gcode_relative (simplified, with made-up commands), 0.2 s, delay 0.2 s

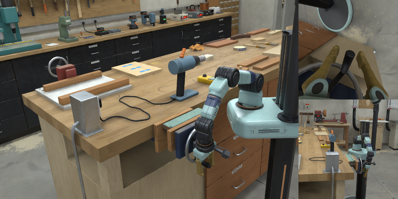R 270 220 740, -5 -27 -96, 69 69 -23, 50. Camera 368 1187 1425, 10 -92 -37, -99 -8 -7

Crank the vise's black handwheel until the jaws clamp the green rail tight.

G91 G1 X-0.5 Y5.7 Z17.2 A0.0 B0.0 C-0.2 S55.1
